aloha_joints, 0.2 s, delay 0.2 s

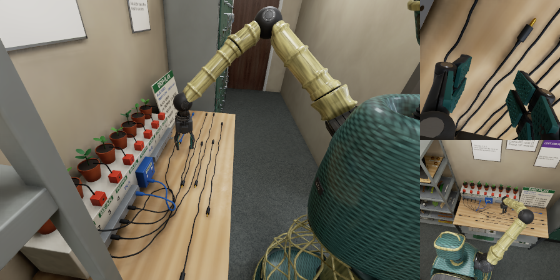R joints 137 28 18 104 -48 -46 99, 740 -289 79, 0 1 -100, -92 -38 0, 61. Torso joints 562. Base. Camera 488 494 652, 13 -82 -55, -98 -17 3
[2.384, 0.493, 0.314, 1.818, -0.831, -0.808, 1.726, 0.54, 0.562, 0.000, 0.000, 0.000]

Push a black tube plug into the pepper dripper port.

[2.423, 0.539, 0.194, 1.816, -0.803, -0.784, 1.867, 0.57, 0.563, 0.000, 0.000, 0.000]
